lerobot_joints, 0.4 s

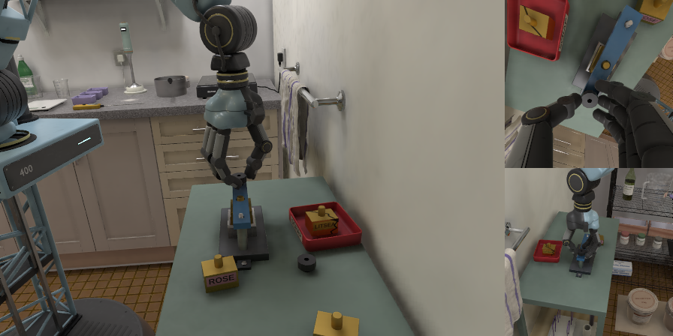R joints -16 25 -19 115 12 42 132, 639 4 110, 0 0 -100, -80 -61 0, 27, tips 0 -25 176, 30 19 177, 0 26 178, -30 19 177. Torso joints 478. Camera 819 -663 403, -21 90 -38, 98 20 -5
{"j1.pos": -16.2, "j2.pos": 25.3, "j3.pos": -19.3, "j4.pos": 114.8, "j5.pos": 12.5, "j6.pos": 42.0, "j7.pos": 132.0, "grip.pos": 18, "thumb_x.pos": 0.0, "thumb_y.pos": -24.6, "thumb_z.pos": 175.7, "index_x.pos": 30.3, "index_y.pos": 18.8, "index_z.pos": 177.2, "middle_x.pos": 0.0, "middle_y.pos": 25.6, "middle_z.pos": 178.2, "ring_x.pos": -30.3, "ring_y.pos": 19.2, "ring_z.pos": 177.2, "t1.pos": 477.7}

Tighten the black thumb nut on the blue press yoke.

{"j1.pos": -16.0, "j2.pos": 25.0, "j3.pos": -19.1, "j4.pos": 115.0, "j5.pos": 12.2, "j6.pos": 42.0, "j7.pos": 131.0, "grip.pos": 20, "thumb_x.pos": 0.0, "thumb_y.pos": -26.3, "thumb_z.pos": 175.8, "index_x.pos": 30.3, "index_y.pos": 19.8, "index_z.pos": 177.2, "middle_x.pos": 0.0, "middle_y.pos": 26.7, "middle_z.pos": 178.2, "ring_x.pos": -30.3, "ring_y.pos": 20.3, "ring_z.pos": 177.2, "t1.pos": 477.7}
